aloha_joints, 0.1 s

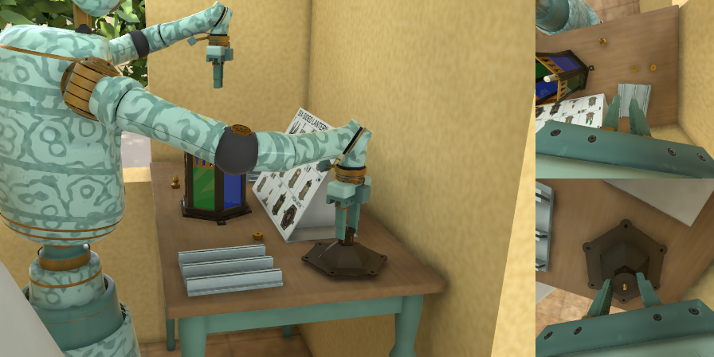R joints 74 44 -64 64 105 -108 -66, 589 -391 861, 0 0 -100, 89 45 0, 41. L joints 109 52 -79 90 151 -140 -120, 516 318 1101, -1 0 -100, 56 83 0, 17. Torso joints 293. Base. Camera -42 -1388 1336, 38 88 -29, 92 -39 2
[1.904, 0.902, -1.381, 1.565, 2.629, -2.446, -2.103, 0.15, 1.299, 0.771, -1.116, 1.110, 1.837, -1.892, -1.160, 0.37, 0.293, 0.000, 0.000, 0.000]

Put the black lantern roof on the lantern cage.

[1.903, 0.904, -1.380, 1.567, 2.628, -2.446, -2.103, 0.15, 1.381, 0.798, -1.115, 1.163, 1.943, -2.029, -1.109, 0.01, 0.293, 0.000, 0.000, 0.000]
